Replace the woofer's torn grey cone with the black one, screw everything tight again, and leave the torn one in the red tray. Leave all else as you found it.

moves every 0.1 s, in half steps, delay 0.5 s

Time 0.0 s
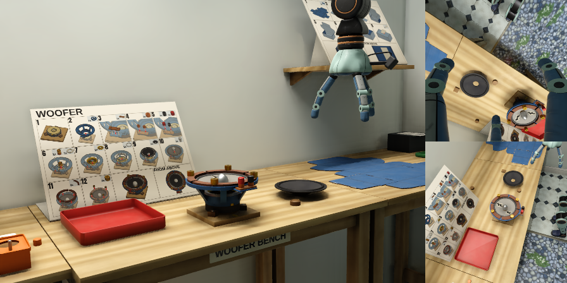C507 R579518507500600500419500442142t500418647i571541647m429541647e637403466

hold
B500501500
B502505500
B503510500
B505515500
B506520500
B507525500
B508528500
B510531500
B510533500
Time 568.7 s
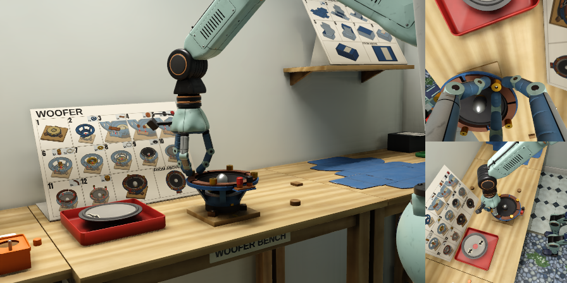C507 R484550509500600500517500599022t500481647i517509646m484509647e544436470

R501500502502392499500
R500500500499390498500
R498500501499390498500
R500500500500392500500
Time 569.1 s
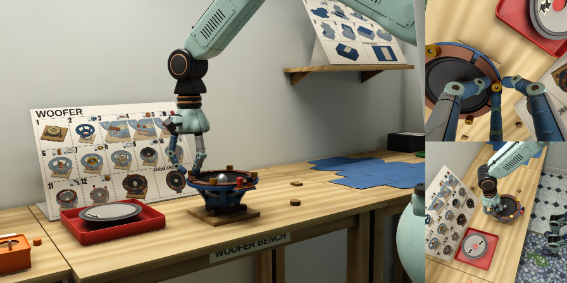C507 R484550509500600500438500578022t500481647i517509646m484509647e544436470

R500500500500390500500
R500500500502390499500
R500500500502392499500
R500500500500392500500
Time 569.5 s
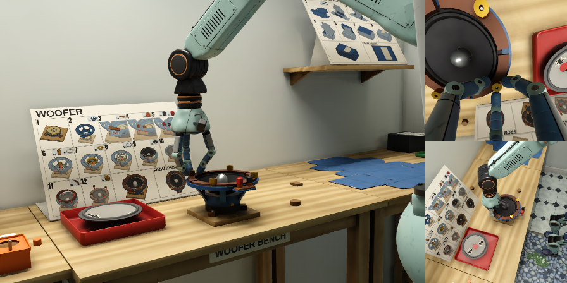C507 R484550509500600500400500507022t500481647i517509646m484509647e544436470

R500500500500392500500
R500500500500390500500
R500500500500392500500
R500500500502392499500
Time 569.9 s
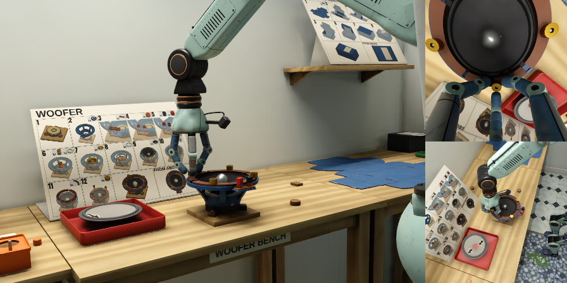C507 R484550509500600500428500431022t500481647i517509646m484509647e544436470

R500500500502400499500
R500500500500436500500
R500500500500478500500
R500500500500496500500
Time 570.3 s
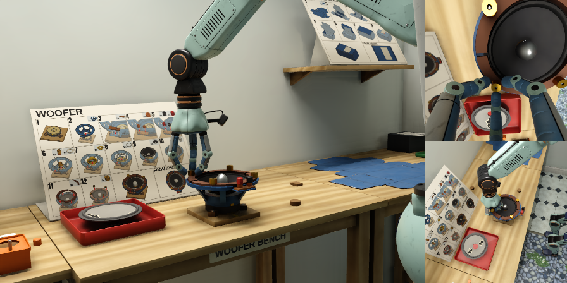C507 R484550509500600500502500400022t500481647i517509646m484509647e544436470

hold
hold
Rt500505500i496498500m504498500
hold
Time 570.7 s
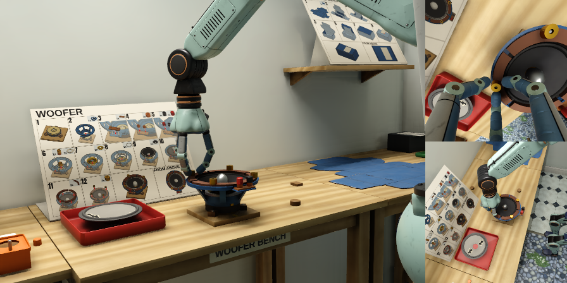C507 R484550509500600500565500424022t500481647i517509646m484509647e544436470

Rt500505500i496498500m504497500
Rt500505500i496498500m505497500
R500500500500508500500t500501500i496498500m501500500
R500500500500546500500t500503499i497499499m503498498
R500500500500588500500t500507496i491495495m509494494
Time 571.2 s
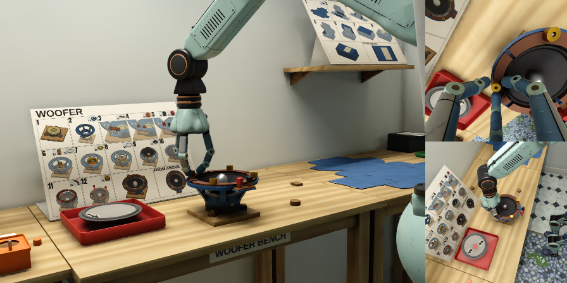C507 R484550509500600500566500425021t500482647i516509646m484509647e544436470

R500500500500606500500t500512493i486492491m515490490
R500500500500610500500t500514493i484491490m516489490
R500500500500610500500
R500500500500610500500m515488491
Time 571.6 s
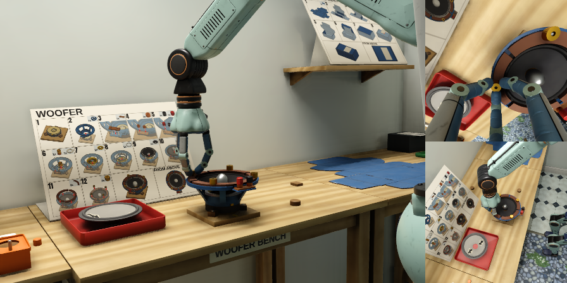C507 R484550509500600500564500423013t500486647i513507647m487508648e544436470

R500498500500608500500m514488491
R500498500499610503500
R500500500499612503500
R500500500500608500500
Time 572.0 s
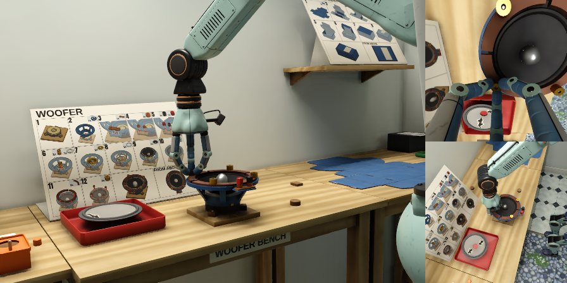C507 R484550509500600500496500400011t500487646i511507646m489508646e544436470

R500500500500608500500
R500500500500610500500
R501500502498610501500
R501500502498608501500
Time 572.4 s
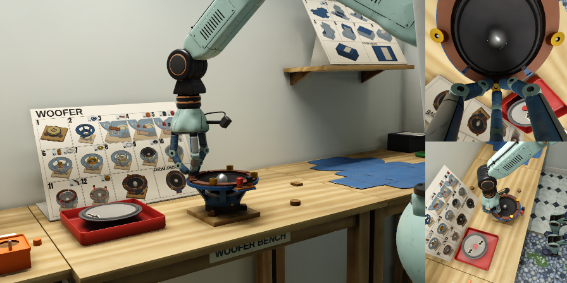C507 R484550509500600500423500436011t500487647i511507646m489508646e544436470

R502498499500610500500m513487491
R502498499500610500500
R500500500500608500500
R500500500500610500500
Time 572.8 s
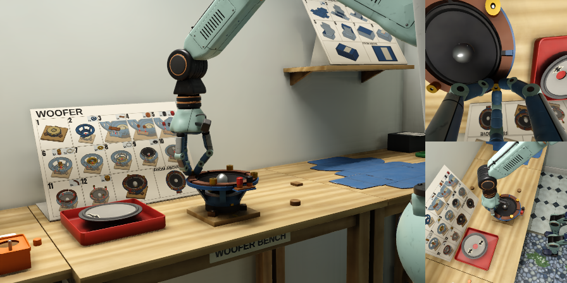C507 R484550509500600500401500515011t500487646i511507646m489508646e544436470

R502500499501608502500
R502500499501610502500
R500500500500610500500
R500500500500608500500
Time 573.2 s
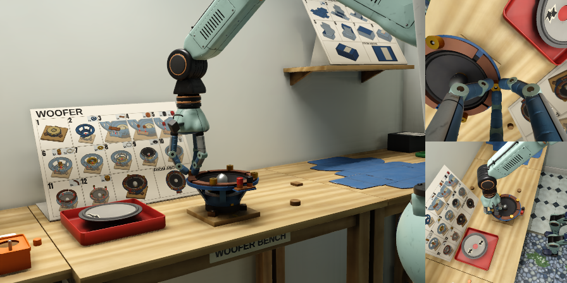C507 R484550509500600500444500583011t500487647i511507646m489507646e544436470

R500500500500608500500
R500500500500610500500
R500500500501610502500
R500500500501604502500i483495491m511486491
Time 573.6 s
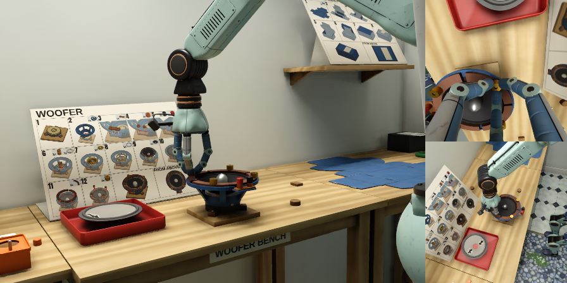C507 R484550509500600500524500597011t500487647i512506646m489507646e544436470

R501500502500562500500t500511494i484498492m509488493
R501500502500522500500t500509495i486503494m506488494
Rt500510495i485504494m506486494
R502498499t500511494i484503493m508485492
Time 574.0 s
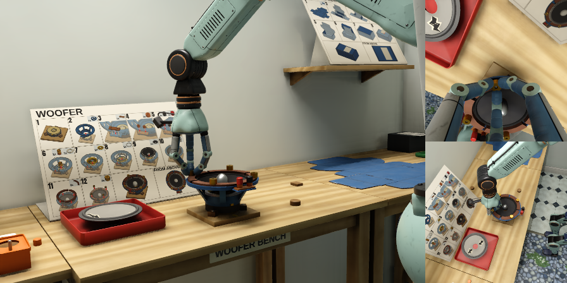C507 R484550509500600500588500548011t500486647i513505646m489508646e544436470

Rt500509496i489498495m507488494
Rt500503498i496500498m503496498
Rt500499500i501500500m499501500
R500500500t500497500i503502500m497502500
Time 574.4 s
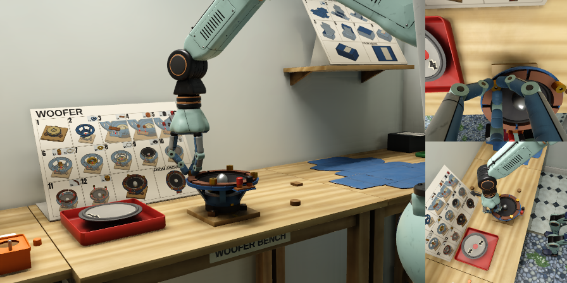C507 R484550509500600500600500500010t500487646i513501645m490508646e544436470

Rt500495500i504503500m495503500
Rt500483499i513512500m485507500
Rt500485500i511512501
Rt500490500m490504500
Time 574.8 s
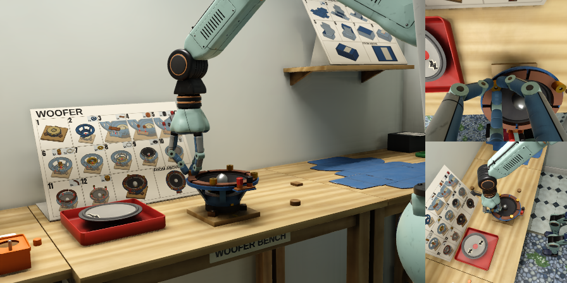C507 R484550509500600500600500500011t500486646i513501645m489508646e544436470

hold
Ri501502500
R500496500
R500480500
